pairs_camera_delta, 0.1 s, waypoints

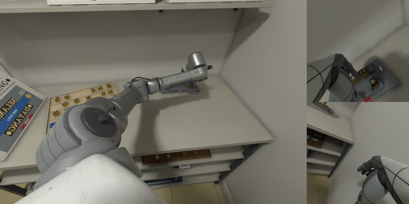R 531 385 263, 0 73 68, 42 -62 66, 104, tips 9 -10 133, 25 112 135, 6 113 135, -11 113 131. L 226 -135 878, 1 72 69, 9 69 -72, 18, tips 15 -27 134, 17 -75 135, 7 -47 79, -11 -43 71. Base. Head 50 43. Camera 1374, 0 -73 -68

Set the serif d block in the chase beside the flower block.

R: position x=-1 y=-1 z=+0 rotation rx=+0.0 ry=-0.1 rz=-0.1 thumb thumb_x=+0 thumb_y=+0 thumb_z=+0 index index_x=+0 index_y=+0 index_z=+0 middle middle_x=+0 middle_y=+0 middle_z=+0 ring ring_x=+0 ring_y=+0 ring_z=+0 | L: position x=-64 y=+1 z=-7 rotation rx=-0.6 ry=+0.2 rz=+0.9 grip=-1 thumb thumb_x=+1 thumb_y=+0 thumb_z=+0 index index_x=+0 index_y=+0 index_z=+0 middle middle_x=+0 middle_y=+0 middle_z=+0 ring ring_x=+0 ring_y=+0 ring_z=+0 | base forward=+0 left=+0 turn_left=+0.0 | head pan=-0.2 tilt=+0.1
